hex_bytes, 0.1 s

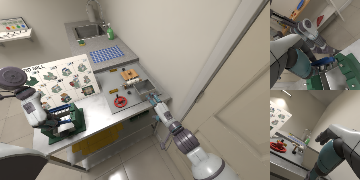R 100 565 363, -33 64 69, -27 -77 58, 119, tips 21 -13 152, 30 129 154, 6 129 155. L -396 516 244, 20 96 18, -51 -6 86, 0, tips 19 -46 153, 24 -76 154, 9 -56 79. Base. Camera 1546, 0 75 66, 100 0 0

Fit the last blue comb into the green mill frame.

800800800800800800000800800800800800800800800800800800800800800800FFF7F384081A7F37C081A800800800800800800
